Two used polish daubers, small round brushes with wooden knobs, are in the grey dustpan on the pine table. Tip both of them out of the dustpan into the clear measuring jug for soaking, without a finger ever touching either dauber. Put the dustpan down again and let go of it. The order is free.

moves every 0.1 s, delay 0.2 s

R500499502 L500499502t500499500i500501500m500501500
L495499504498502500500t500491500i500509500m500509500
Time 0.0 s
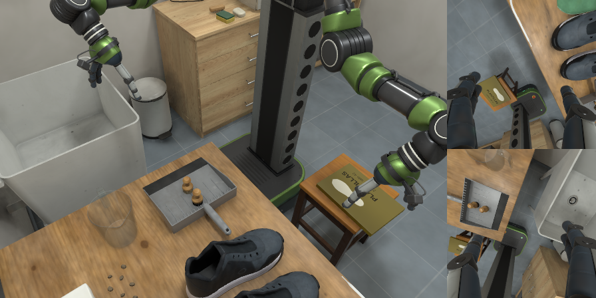C547 R425641442500600500411500546126t500425646i512574647m488574647e458595522 L593665359500600498400500498126t500575645i512426647m488426647e581612442

L487499509496505499500t500488500i500512500m500512500
L475500516493510499500t500489500i500511500m500511500
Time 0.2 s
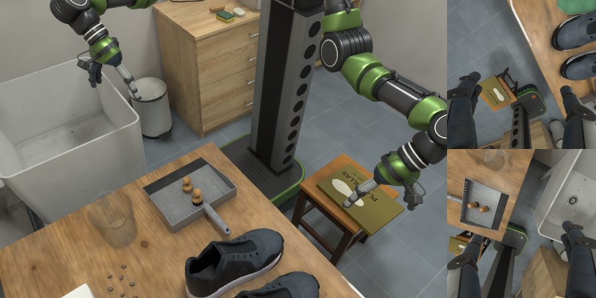C547 R425641442500600500411500546126t500425646i512574647m488574647e458595522 L593665359500600498400500498126t500574646i512427647m488427647e581612442

L464500522490515498500t500489500i500511500m500511500
L456502526488518497500t500489500i500511500m500511500
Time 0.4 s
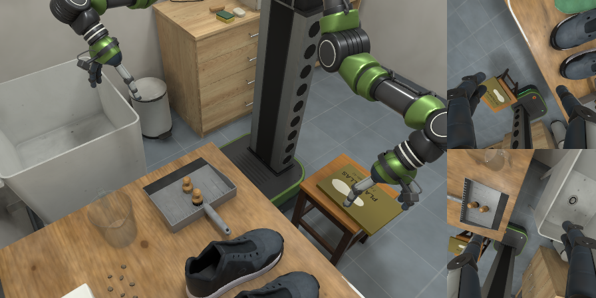C547 R425641442500600500411500546126t500425646i512574647m488574647e458595522 L591665360500600496400500501112t500565646i512436647m488436647e580613443

L453502528486520497500t500489500i500511500m500511500
L453503527486521497500t500489500i500511500m500511500
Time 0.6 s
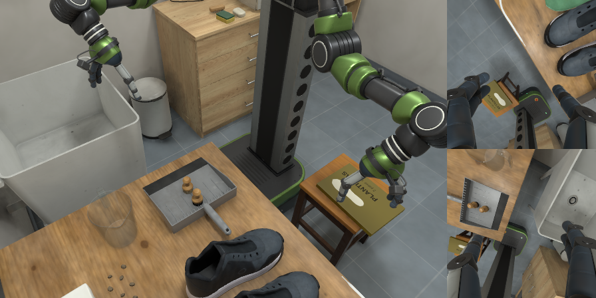C547 R425641442500600500411500546126t500425646i512574647m488574647e458595522 L585665363501600490400502509100t500559646i512442647m488442647e577616448

R501499501 L454504527486521497500t500489500i500511500m500511500
L455505526486521497500t500489500i500511500m500511500
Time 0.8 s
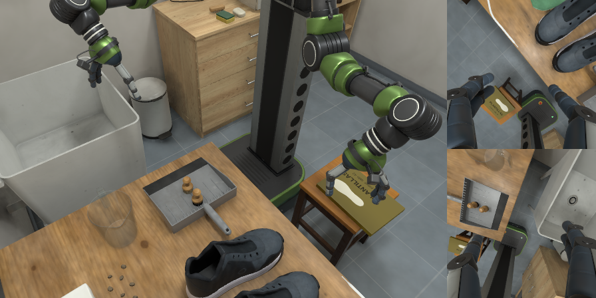C547 R425641442500600500411500546126t500425646i512574647m488574647e458595522 L578666367501598482402505520086t500552646i512449647m488449647e573620455

L456505525486521497500t500489500i500511500m500511500
L457505524486522497500t500489500i500512500m500512500
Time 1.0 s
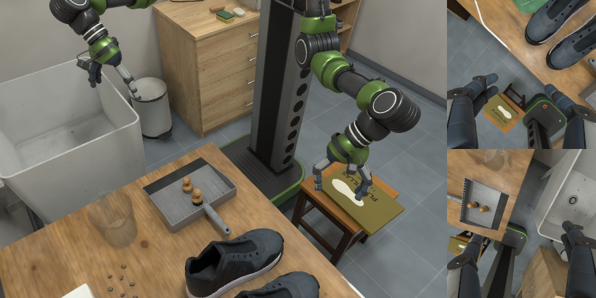C547 R425641442500600500411500546126t500425646i512574647m488574647e458595522 L570666371501597475405509531073t500546646i512455647m488455647e569623461

L459505523486522497500t500496499i500503499m500503499
L460506522486521497500t500486497i500511498m500511498
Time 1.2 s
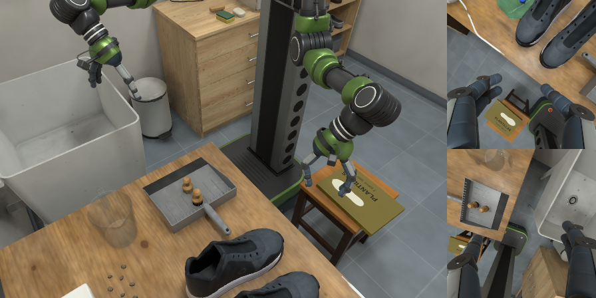C547 R425641442500600500411500546126t500425646i512574647m488574647e458595522 L564667375499595467409513540060t500539646i512462647m488462647e566626468

L462507521485521498500t500497500i500502500m500502500
L463508520485521498500t500487497i500511498m500511498
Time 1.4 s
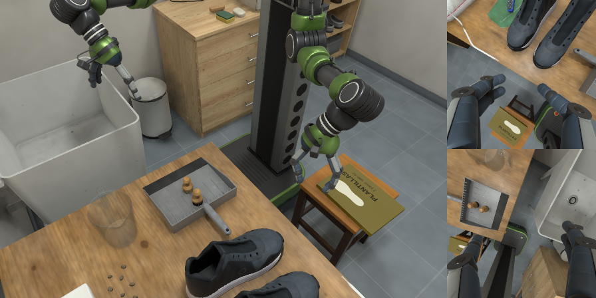C547 R425641442500600500411500546126t500425646i512574647m488574647e458595522 L557668378496592461415518550052t500535645i512466646m488466646e564627475

L464509519485521497500t500501501i500499501m500499501
L466509518486521497500t500503501i500499501m500499501
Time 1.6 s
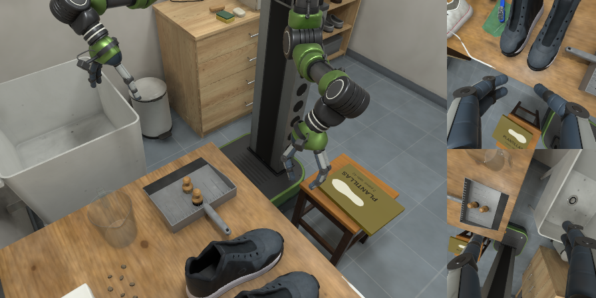C547 R425641442500600500411500546126t500425646i512574647m488574647e458595522 L551669381493588454422523558043t500530645i512470646m488470646e563628480

L467510518486522497500i500497501m500497501
L469510516486522497500
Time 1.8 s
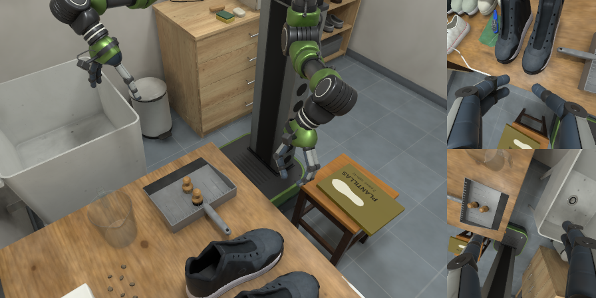C547 R425641442500600500411500546126t500425646i512574647m488574647e458595522 L545671384488585448429530564037t500527644i512472646m488472646e562628486

L470510515486521497500t500501500
L471511514486521497500
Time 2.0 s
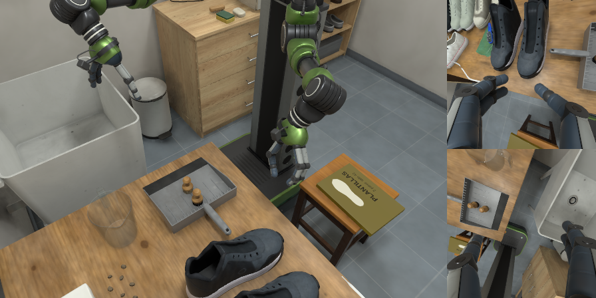C547 R425641442500600500411500546126t500425646i512574647m488574647e458595522 L540672386483581443438536569043t500531645i512470647m488470647e562629491

L472511514485521497500
L473512513485521497500
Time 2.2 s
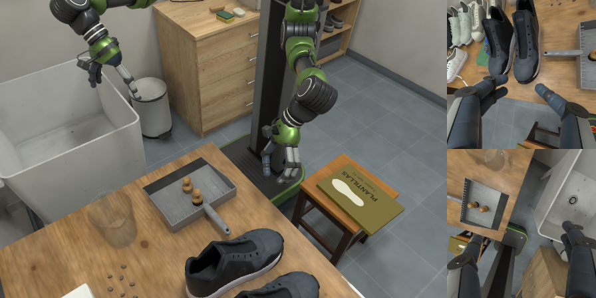C547 R425641442500600500411500546126t500425646i512574647m488574647e458595522 L535674388478577440446542573044t500531645i512470647m488470647e562629494

L475513512485521497500
L476513510486522497500
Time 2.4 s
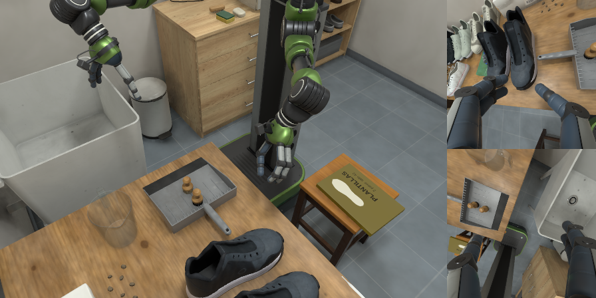C547 R425641442500600500411500546126t500425646i512574647m488574647e458595522 L530676390472572437456549575044t500531645i512470646m488470646e562629497

L477514509486522497500
L479514508486522497500
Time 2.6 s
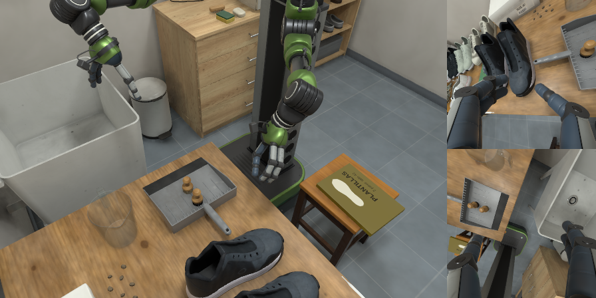C547 R425641442500600500411500546126t500425646i512574647m488574647e458595522 L526678391466567434465556575044t500531645i512470646m488470646e563628500

L480514507486521497500
L482515506486521497500
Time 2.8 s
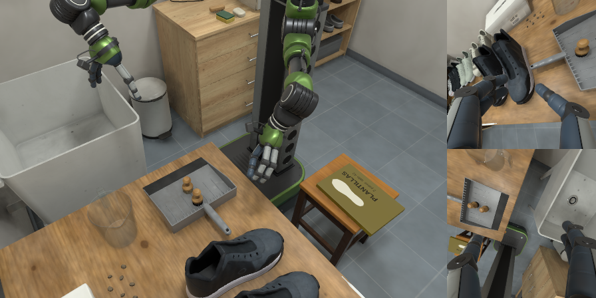C547 R425641442500600500411500546126t500425646i512574647m488574647e458595522 L522680393459563434475562575044t500531645i512470646m488470646e563628501

L482515505485521497500
L484516504485521497500
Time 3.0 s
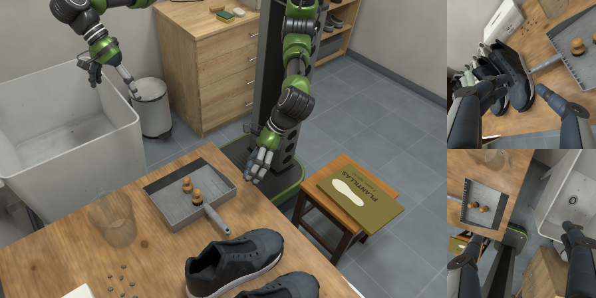C547 R425641442500600500411500546126t500425646i512574647m488574647e458595522 L519682394452558435485568572044t500531645i512470646m488470646e563628502

L485517503485521497500
L487517502486521497500
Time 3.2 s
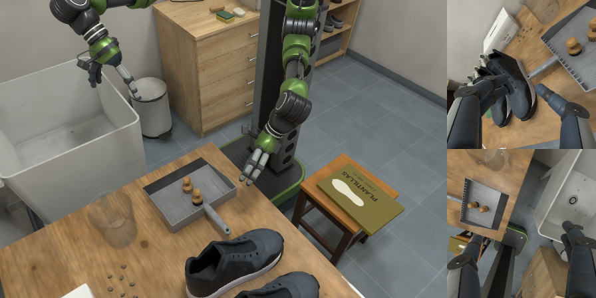C547 R425641442500600500411500546126t500425646i512574647m488574647e458595522 L516685394445554436494574567044t500531645i512470646m488470646e563628502

L488518501486521497500
L489518500486521497500
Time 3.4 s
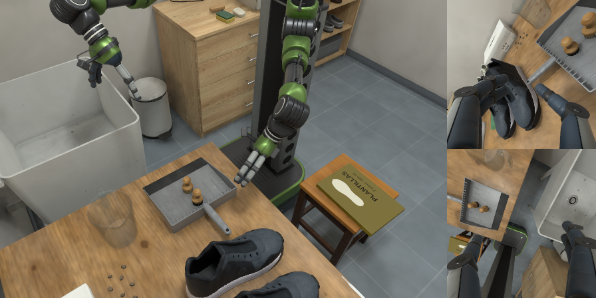C547 R425641442500600500411500546126t500425646i512574647m488574647e458595522 L513688395439550438503579561044t500531645i512470646m488470646e563628502

L490518499485521497500
L492517498487519497500
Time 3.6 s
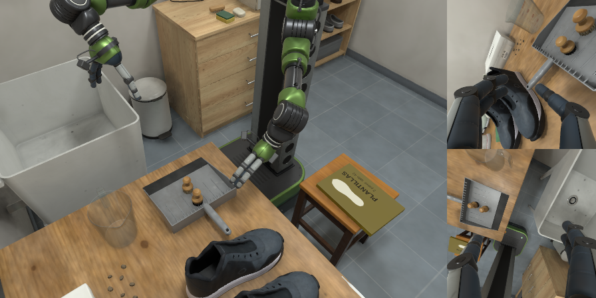C547 R425641442500600500411500546126t500425646i512574647m488574647e458595522 L511690394433546442510583554044t500531645i512470646m488470646e563628500

L494514498489515497500
L497510499493510498500
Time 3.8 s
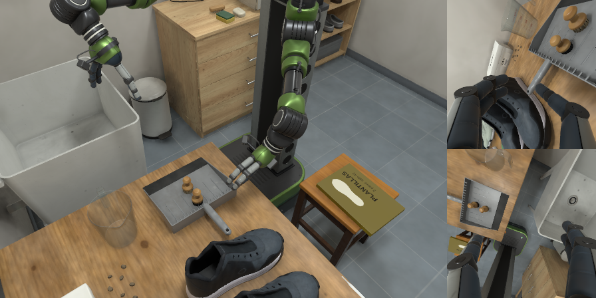C547 R425641442500600500411500546126t500425646i512574647m488574647e458595522 L509693394427543447517587546044t500531645i512470646m488470646e563628498

L498505500496506499500
L499501501498503499500
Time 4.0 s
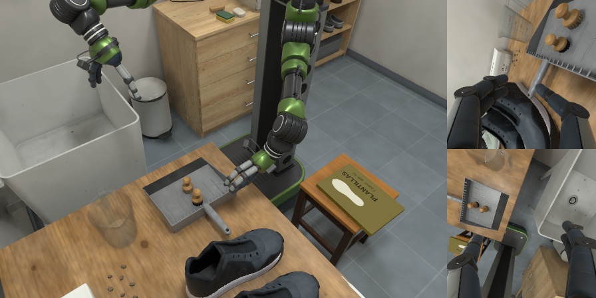C547 R425641442500600500411500546126t500425646i512574647m488574647e458595522 L508696394423541451522589539044t500531645i512470646m488470646e562629495

hold
hold
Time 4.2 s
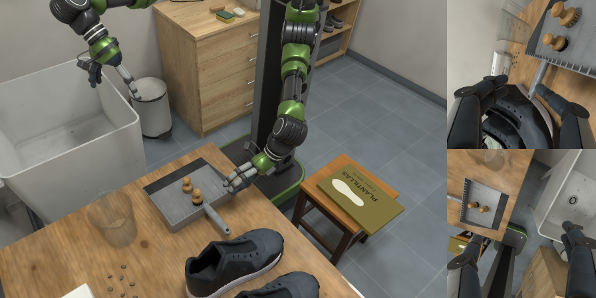C547 R425641442500600500411500546126t500425646i512574647m488574647e458595522 L508697394422540452524590536044t500531645i512470646m488470646e562629494

hold
hold
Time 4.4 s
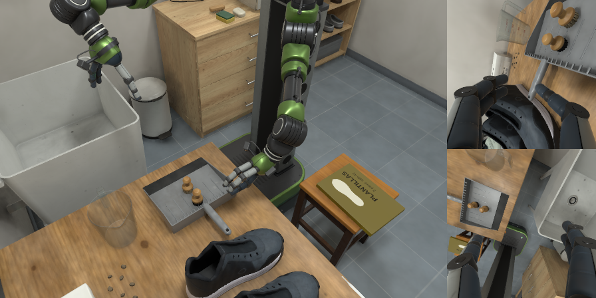C547 R425641442500600500411500546126t500425646i512574647m488574647e458595522 L508697394422540453525590536044t500531645i512470646m488470646e562629494

hold
L501499502
L501498502
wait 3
R501500502 L500500502
